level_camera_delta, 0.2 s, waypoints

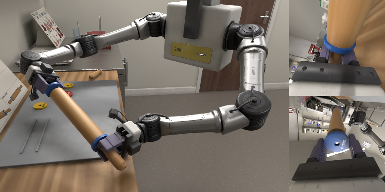R -306 349 716, 68 26 -68, 54 45 71, 56. L -95 428 498, -73 -2 -68, -18 97 17, 31. Base. Camera 517, 2 46 89, 100 -3 0

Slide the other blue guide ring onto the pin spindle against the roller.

R508503491500500500490 L500499500501500501490 B500500500
